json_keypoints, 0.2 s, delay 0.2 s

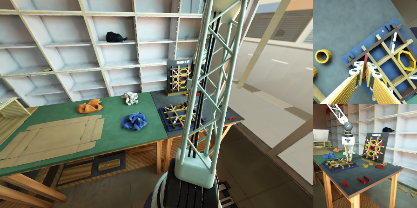R 324 -629 79, 0 0 -100, -19 98 1, 8. Base. Camera 37 145 651, 52 -59 -61, -75 -66 0
{"arm": {"points": [324.1, -629.6, 198.8, 326.5, -642.7, 78.7, 321.1, -615.3, 78.8]}, "base": [0.0, 0.0, 0.000]}

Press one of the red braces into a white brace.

{"arm": {"points": [326.0, -631.0, 188.8, 327.6, -640.4, 68.8, 323.8, -620.6, 68.9]}, "base": [0.2, -0.1, 0.000]}
